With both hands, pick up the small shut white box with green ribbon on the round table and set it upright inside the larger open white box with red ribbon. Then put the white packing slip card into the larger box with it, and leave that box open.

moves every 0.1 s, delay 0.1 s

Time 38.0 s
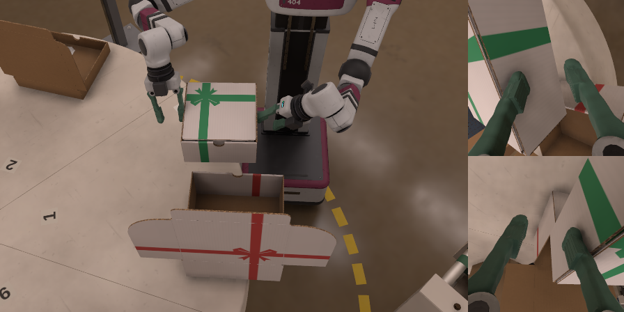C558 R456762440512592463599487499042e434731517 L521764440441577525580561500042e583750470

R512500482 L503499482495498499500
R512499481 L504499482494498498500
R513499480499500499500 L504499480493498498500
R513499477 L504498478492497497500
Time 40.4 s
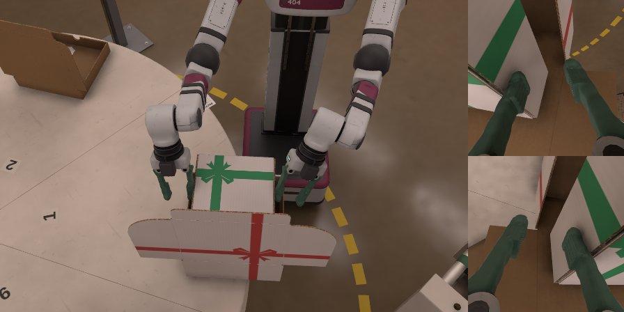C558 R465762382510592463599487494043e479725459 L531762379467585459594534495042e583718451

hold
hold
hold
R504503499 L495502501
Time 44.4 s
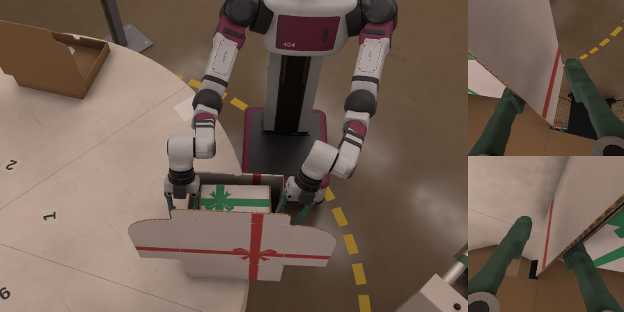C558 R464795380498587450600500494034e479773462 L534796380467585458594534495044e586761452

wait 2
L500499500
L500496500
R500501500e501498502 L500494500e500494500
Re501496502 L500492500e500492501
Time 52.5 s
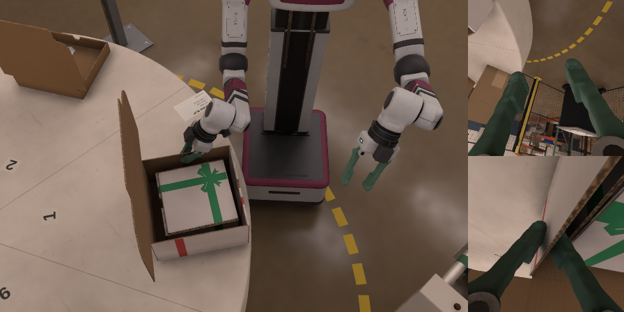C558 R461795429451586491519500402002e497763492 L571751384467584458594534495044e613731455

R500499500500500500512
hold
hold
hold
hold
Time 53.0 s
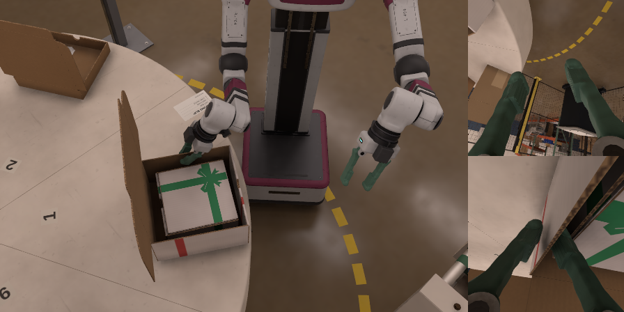C558 R461795429451586491519501402015e497763492 L571751384467584458594534495044e613731455

hold
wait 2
R502489502
R503478504
R503472504499499501500
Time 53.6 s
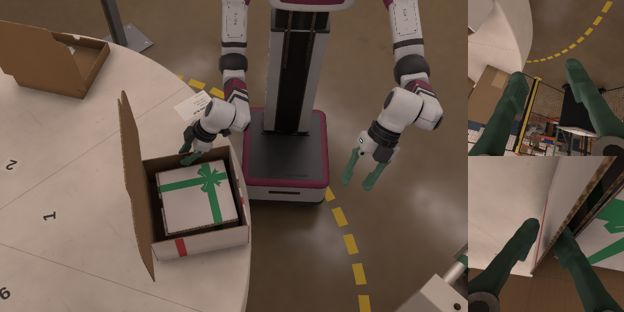C558 R461793430451586491519501402018e497763492 L571751384467585458594534495044e613731455

R501472503500499503500
R497476502501498507500
R492482503501497511503
R489489505501496515500
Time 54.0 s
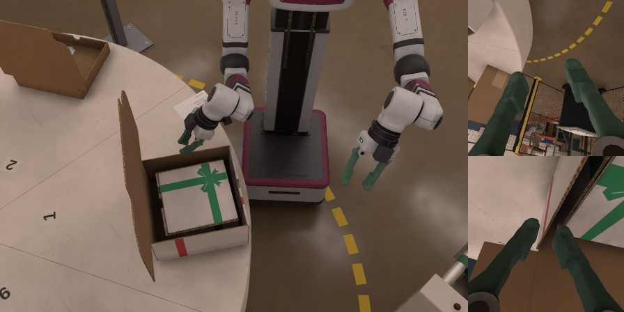C558 R461781431446584489522501402018e499762490 L571751384467584458594534495044e613731455

R488493508502495517500
R489496511503495517500
R490499514504495517504
R490502518506494517500
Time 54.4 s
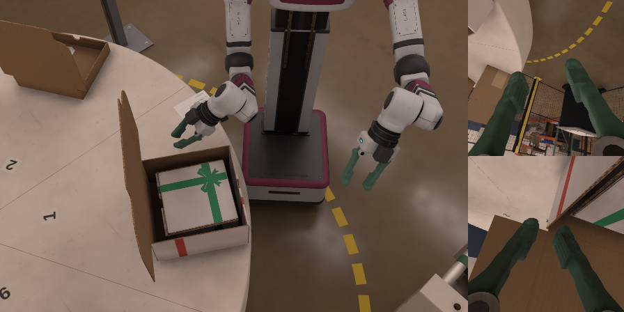C558 R457778434429569487527509404021e502765495 L571751384467585458594534495044e613731455

R491505521507494517500
R491508525507494516500
R492511528508494515500
R494513530508493515500
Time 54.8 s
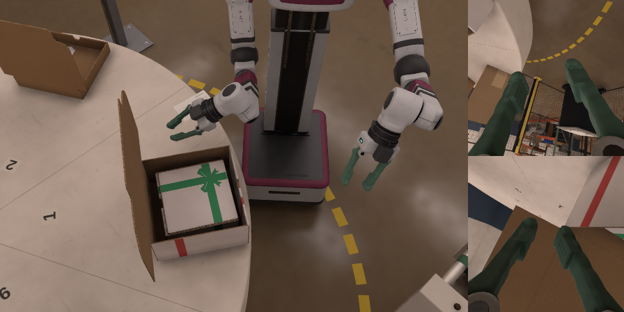C558 R452780443415551485532526409022e506769508 L571751384467585458594534495044e613731455

R495514530508492515504
R496515530508492514500
R497516530508491514505
R497515528507490514500
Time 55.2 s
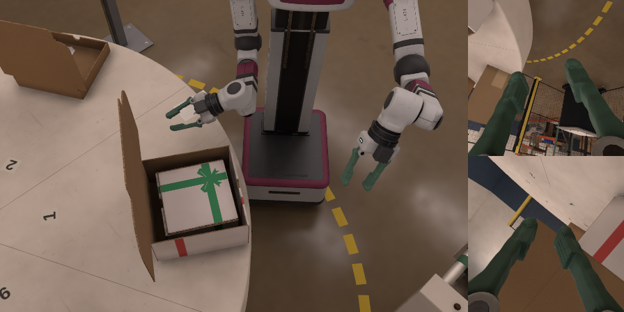C558 R450786456408533480534544417023e509771526 L571751384467585458594534495044e613731455

R498513525507490514500
R500512523506489513500
R502512523506489513500
R504512524506488512500
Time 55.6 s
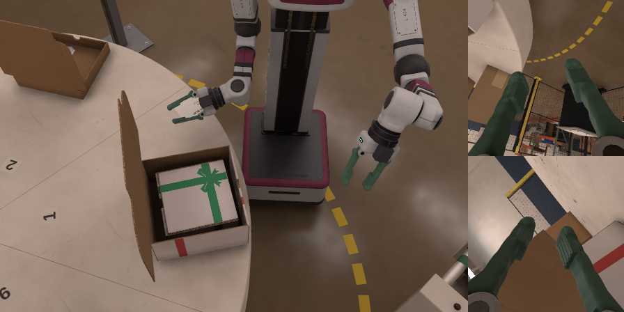C558 R449792468407516468535560428027e509770543 L571751384467585458594534495044e613731455

R505511526507488512504
R507510529507488512500
R509509532508489512505
R512509536509489511500
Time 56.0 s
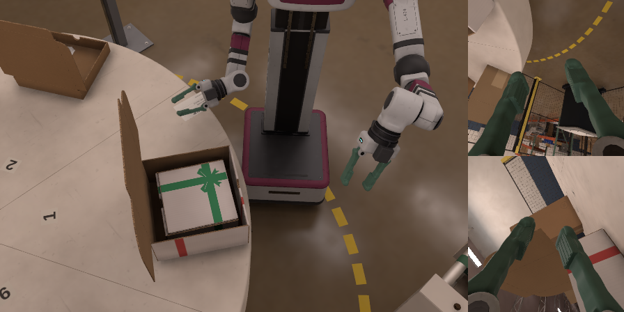C558 R452797479412503452534573441027e506766557 L571751384467585458594534495044e613731455

R514508538510489511500
R517508540510489511500
R519508542511489510500
R521508542512489509500
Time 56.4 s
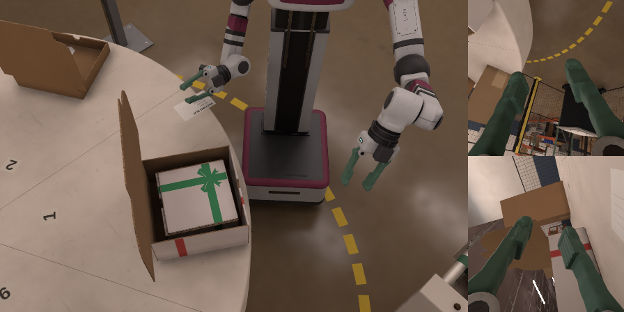C558 R458801496421497438529586458032e505759571 L571751384467585458594534495044e613731455

R523509541512490509500
R525512537512490509500
R525515530512491510500
R524520517511492511500
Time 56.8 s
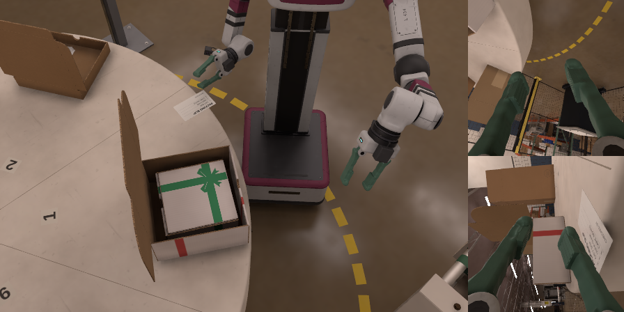C558 R468806514433500426522595480032e507751581 L571751384467584458594534495044e613731455

R523525503510492512500
R520528486509494512500
R515527475507496512500
R508517479504497508500
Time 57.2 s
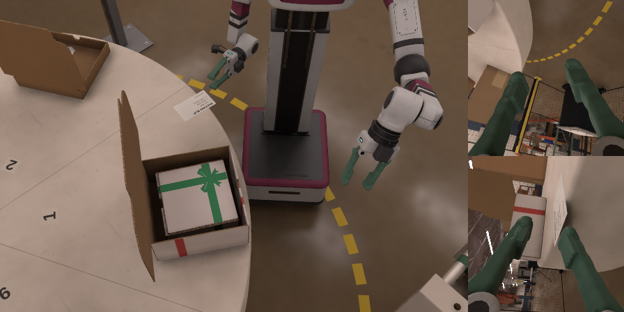C558 R479816517441502419507600497032e506757574 L571751384467584458594534495044e613731455

hold
R500500499
hold
R499500500
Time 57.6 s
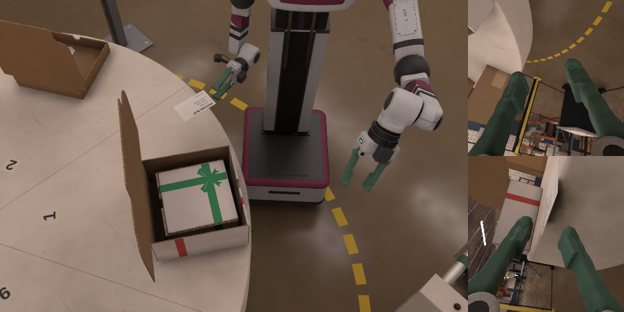C558 R481821512444500417500600500032e505761567 L571751384467585458594534495044e613731455

R493500495500501500500
R487500489500501500495
R487500488
R489500489500500500488
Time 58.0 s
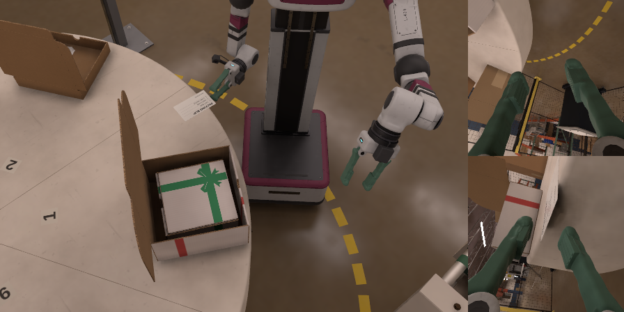C558 R478821510443500418500600500032e503762567 L571751384467584458594534495044e613731455

R491500490
R493500491
hold
hold
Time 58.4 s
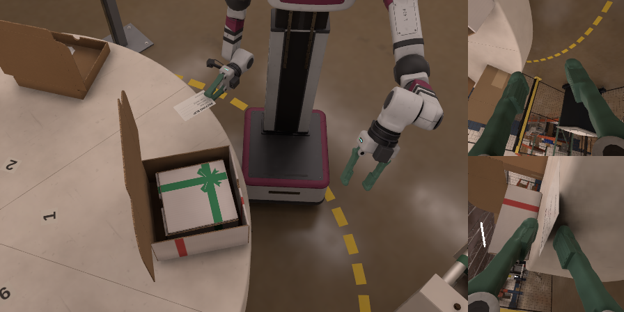C558 R474821505443500418500600500020e501762566 L571751384467584458594534495044e613731455

hold
R500500500500500500480
hold
hold
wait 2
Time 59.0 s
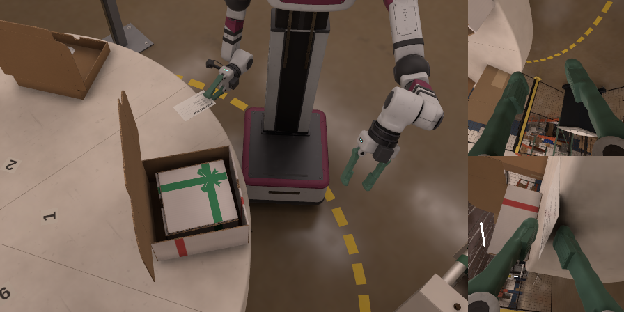C558 R474821505443500418500600500020e501762565 L571751384467584458594534495044e613731455

hold
hold
hold
hold
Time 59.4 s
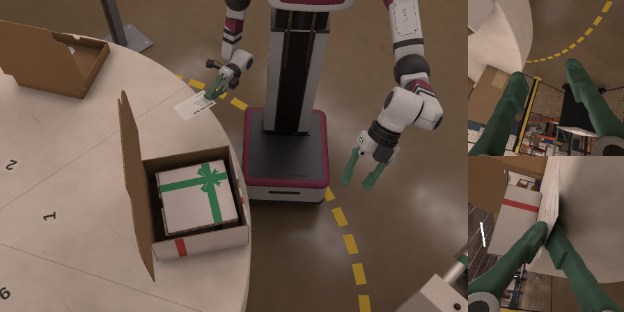C558 R474821505443500418500600500000e501762565 L571751384467584458594534495044e613731455

hold
R497489500499501500500
R492478499499503500500
R483472497499505501500
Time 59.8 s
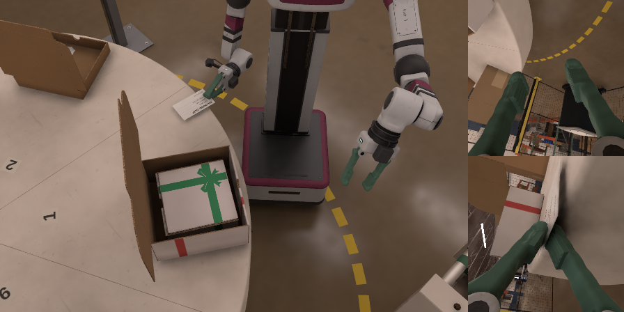C558 R472818505442500419500600500000e501761567 L571751384467585458594534495044e613731455

R475469494499507503500
R469465491499509502500
R465463488499509501500
R466462485499509500500
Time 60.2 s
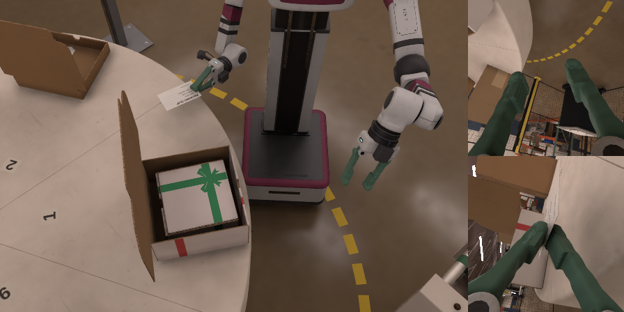C558 R461803501433498426498600499000e501756576 L571751384467584458594534495044e613731455

R469462482500509499500
R472463477503508497500
R476467473505506495500
R482476471508503493500
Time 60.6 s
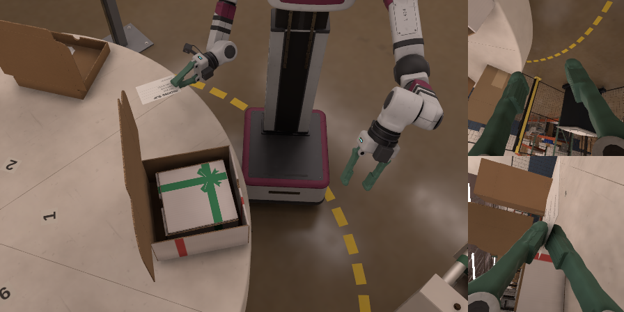C558 R448787492425503434502600502000e497753578 L571751384467584458594534495044e613731455

R488485470511500491500
R495495474512498489500
R502501480511497487500
R508500485510498487500
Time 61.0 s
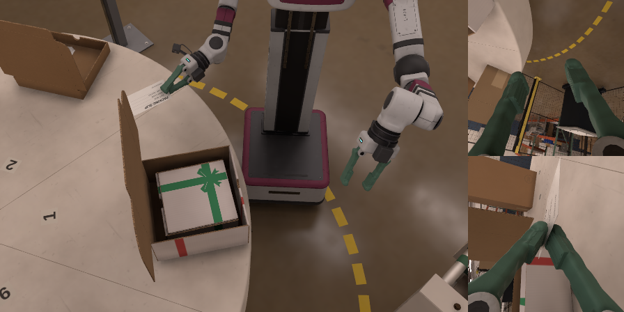C558 R444782480428524435516597518000e496757574 L571751384467585458594534495044e613731455

R513496486509498487500
R518489481507494488500
R523482473504490489500
R525479466502486492500
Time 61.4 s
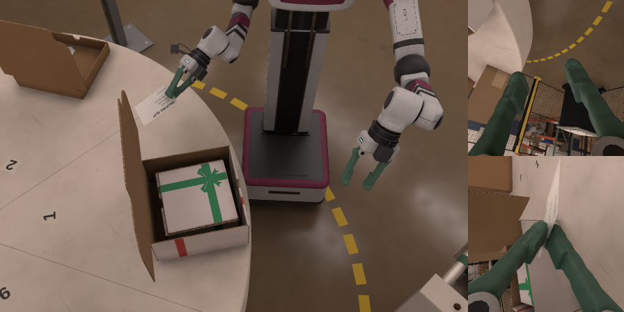C558 R450778472439544434532590531000e507763564 L571751384467584458594534495044e613731455

R525479461501483496500
R525482457500482499500
R524486455499482500500
R523490454498482501500
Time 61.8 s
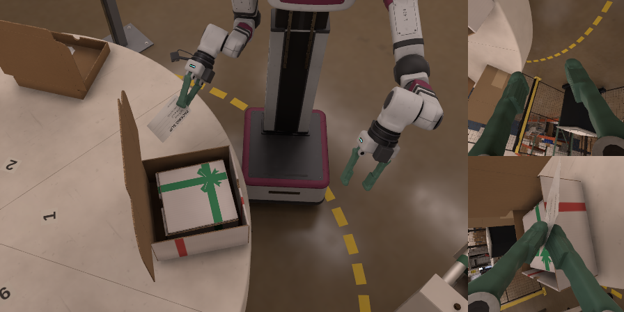C558 R461769455460548422528588539000e509769549 L571751384467584458594534495044e613731455

R522493452498482502500
R519496451499483502500
R516500450500485502500
R513503448501487502500
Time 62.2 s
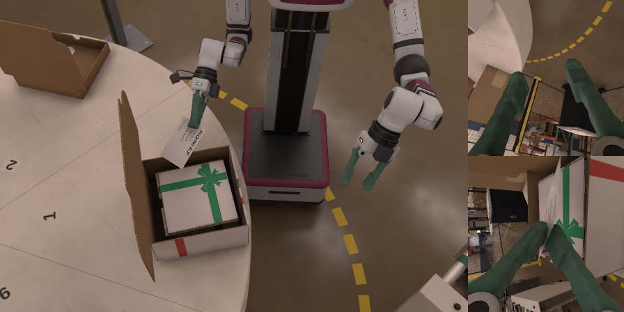C558 R471767433480545413515589543000e502772533 L571751384467584458594534495044e613731455

R509505447501488503500
R505506448501490503500
R501506452502492502500
R499504471
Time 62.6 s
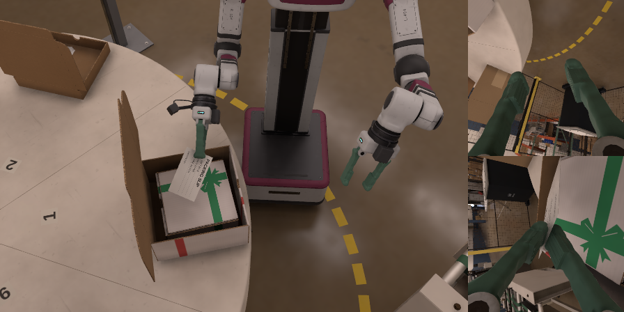C558 R476769410494546412504589546000e493770515 L571751384467584458594534495044e613731455

R498501491
hold
R499500502
hold
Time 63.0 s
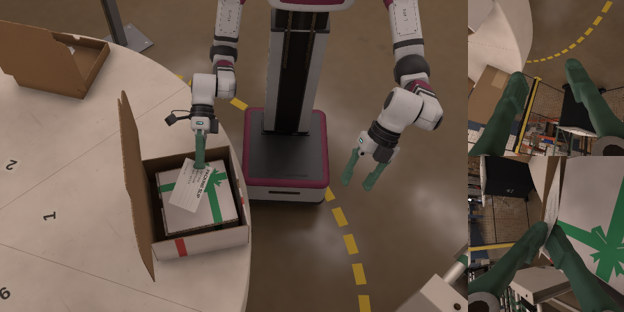C558 R475769405495547412502588547000e490768508 L571751384467584458594534495044e613731455

hold
R499502499
R499502500
hold
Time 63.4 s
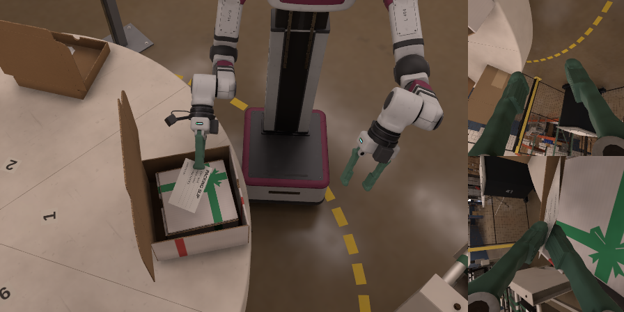C558 R475770405495547412503588547000e490768508 L571751384467585458594534495044e613731455

hold
hold
R500507498
R500514496
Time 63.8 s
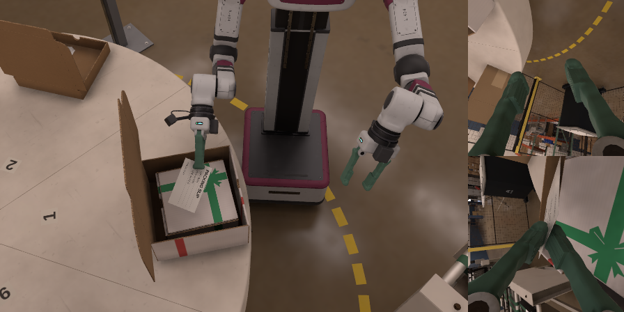C558 R475770405495547412502588547000e490769508 L571751384467584458594534495044e613731455

R500516495
R500515496
R500515496
R500514496500500500512
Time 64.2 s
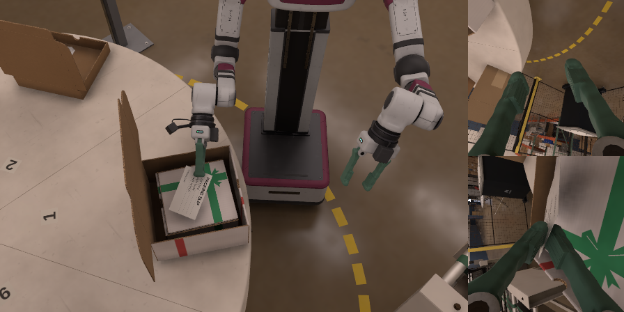C558 R475777403495547412502588547000e491769509 L571751384467585458594534495044e613731455

R500508498
R500503500
hold
hold
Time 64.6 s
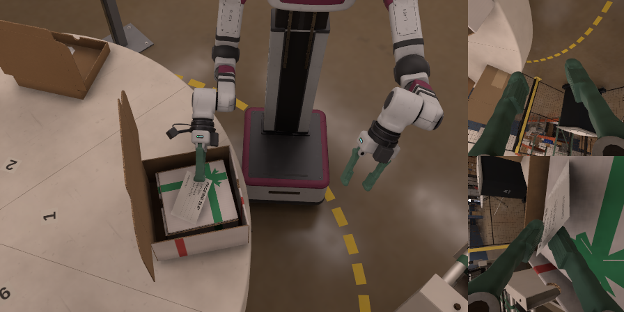C558 R475780402495547412502588547013e491769509 L571751384467585458594534495044e613731455

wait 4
R500499500
R500498500
hold
hold
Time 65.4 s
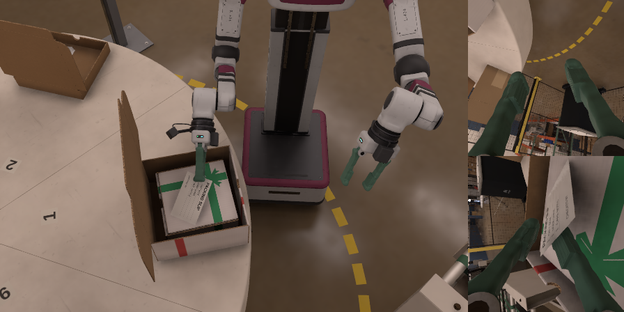C558 R475780402495547412503588547018e491769509 L571751384467584458594534495044e613731455

hold
R500506501
R500512502
R501514502
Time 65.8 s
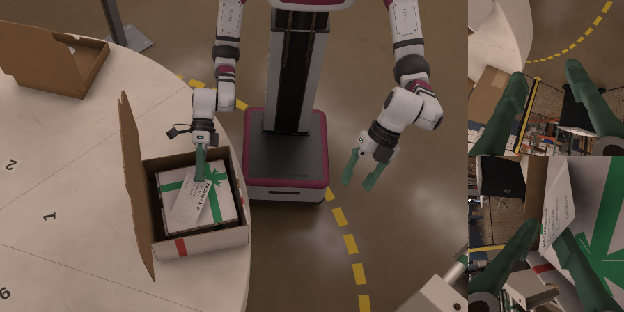C558 R475782403495547412503588547018e491769509 L571751384467584458594534495044e613731455

R501514502
R500513505503500500500
R500510507507500499505
R500505509512500499500
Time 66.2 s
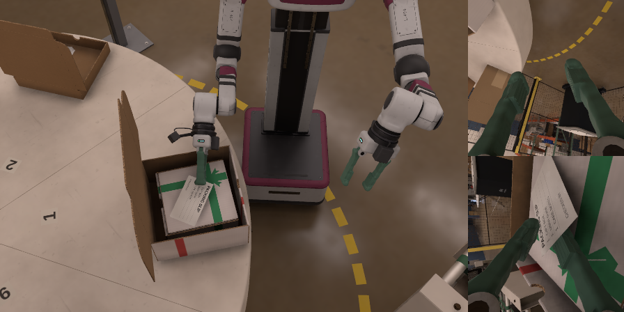C558 R475787404495550414503587550018e492769510 L571751384467584458594534495044e613731455

R501500512515500499509
R501496514517500499500
R501492516516500499514
R501484520511500499500
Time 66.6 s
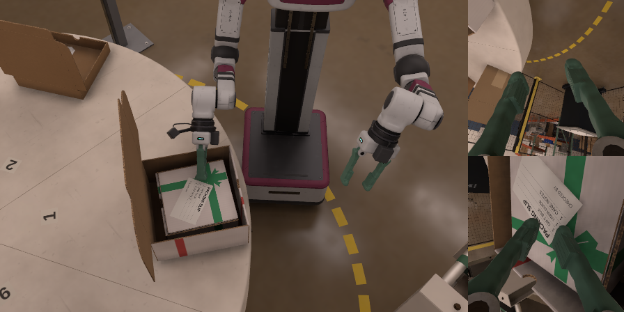C558 R475787410496568427504573568018e491768507 L571751384467584458594534495044e613731455

R502476522506500500520
R502472523
R502471523501500500520
R501471522499499499500
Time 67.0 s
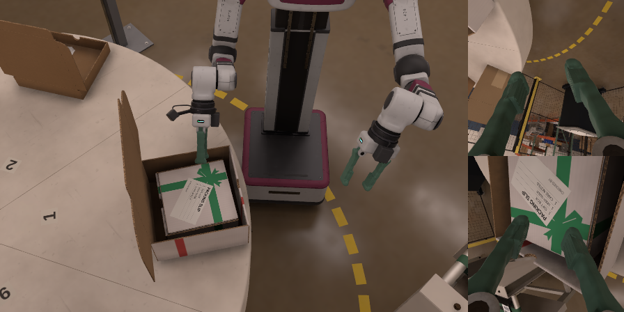C558 R476777419496573432504568573041e489768507 L571751384467585458594534495044e613731455

R501470520497499500526
R501469519496500500500
R502471518497500500500
R501483512
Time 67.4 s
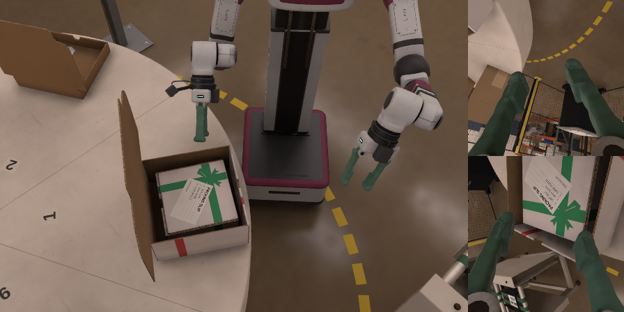C558 R476763428496570429504571570070e486768510 L571751384467585458594534495044e613731455

R500494504499500500500
hold
hold
hold
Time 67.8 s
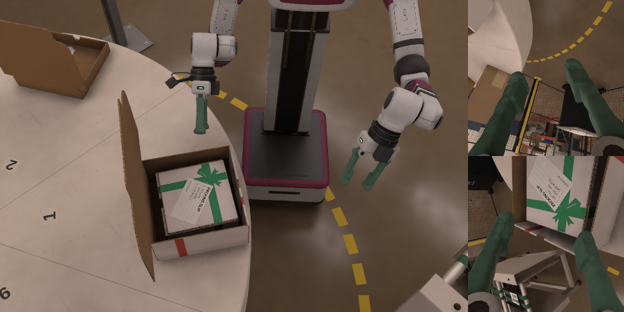C558 R476761430496569428503572569070e484768510 L571751384467585458594534495044e613731455

hold
hold
hold
hold
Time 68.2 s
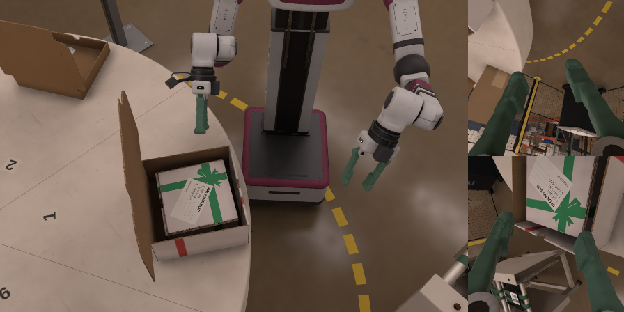C558 R476761430496569428503572569070e484768510 L571751384467584458594534495044e613731455

hold
hold
hold
hold
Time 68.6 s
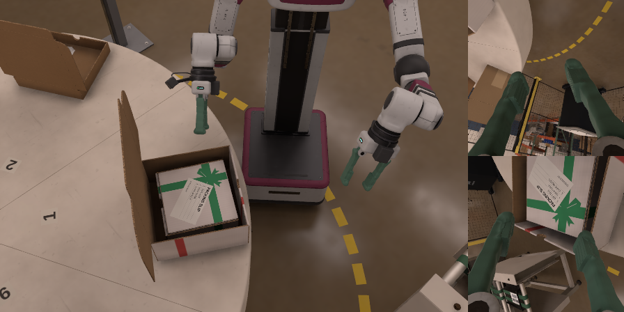C558 R476761430496569428503572569070e484768510 L571751384467585458594534495044e613731455

done
